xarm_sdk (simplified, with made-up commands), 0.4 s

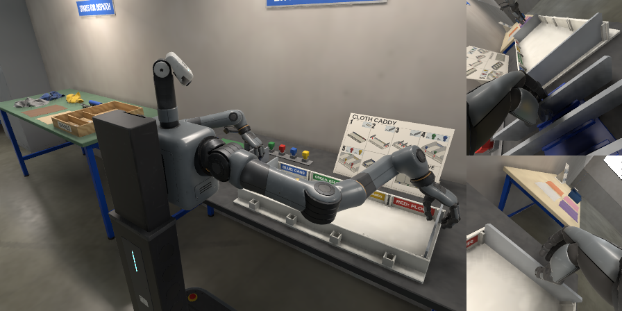R 444 -759 116, 2 -3 -100, 8 -100 3, 22, tips 16 27 123, 25 66 124, 6 66 125, -14 66 121. L 548 19 69, 0 0 -100, 3 100 0, 14, tips 17 -31 124, 25 -61 125, 6 -62 124, -14 -62 121. Base. Camera -557 -752 728, 70 57 -43, 61 -79 -4
right.set_servo_cartesian([444.0, -759.0, 115.7, 178.3, -1.1, 4.5])
right.set_gripper_position(198)
right.move_thumb(16.5, 27.3, 123.3)
right.move_index(25.2, 66.0, 124.5)
right.move_middle(5.6, 66.5, 124.7)
right.move_ring(-14.3, 66.0, 120.8)
left.set_servo_cartesian([547.5, 18.5, 69.2, -179.9, 0.2, 178.5])
left.set_gripper_position(123)
left.move_thumb(17.2, -31.1, 123.7)
left.move_index(24.8, -61.4, 125.1)
left.move_middle(5.6, -61.6, 124.5)
left.move_ring(-13.9, -61.8, 121.2)
base.move(0.0, 0.0, 0.0)

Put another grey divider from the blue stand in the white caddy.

right.set_servo_cartesian([447.1, -748.2, 164.6, 178.6, -0.5, 6.2])
right.set_gripper_position(201)
right.move_thumb(16.6, 27.1, 123.3)
right.move_index(24.9, 66.6, 124.4)
right.move_ring(-14.1, 66.1, 120.7)
left.set_servo_cartesian([547.2, 20.1, 69.3, -179.9, 0.2, 178.5])
left.set_gripper_position(0)
left.move_thumb(17.2, -38.8, 123.8)
left.move_index(23.5, -51.6, 124.3)
left.move_middle(5.6, -53.8, 124.6)
left.move_ring(-12.6, -52.2, 121.3)
